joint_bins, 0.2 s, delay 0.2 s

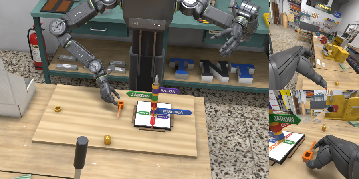R joints 39 59 -81 114 7 -25 109, 444 -115 61, 2 65 -76, 100 -3 0, 27, tips 13 12 105, 13 67 106, 5 36 62, -8 34 55, -18 33 50. L joints 55 65 -16 103 89 -69 63, 545 301 496, 24 -80 -55, -96 -28 0, 81, tips 13 10 103, 18 -89 104, 3 -89 105, -11 -90 102, -24 -88 86. Torso joints 846. Base. Camera 1658 74 1154, -77 -6 -64, -11 99 3

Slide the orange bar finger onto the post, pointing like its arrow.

126 126 129 125 125 130 129 55 128 130 128 128 125 128 128 128 128 128 128 128 128 128 128 128 128 128 128 128 128 128 255 128 128 128 128 128 128 128 128 128 128 128 128 128 128 128 128 128 128 128
